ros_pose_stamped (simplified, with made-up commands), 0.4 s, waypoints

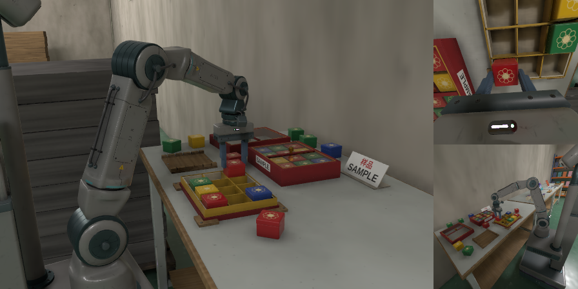R 505 152 68, -1 1 -100, -98 18 1, 53. Base. Camera -89 -847 453, 46 85 -27, 88 -48 -3
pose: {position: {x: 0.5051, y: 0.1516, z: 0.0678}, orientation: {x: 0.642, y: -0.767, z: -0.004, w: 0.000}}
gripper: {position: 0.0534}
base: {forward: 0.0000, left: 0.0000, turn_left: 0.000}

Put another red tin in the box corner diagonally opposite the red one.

pose: {position: {x: 0.5049, y: 0.1519, z: 0.0478}, orientation: {x: 0.641, y: -0.767, z: -0.004, w: 0.000}}
gripper: {position: 0.0475}
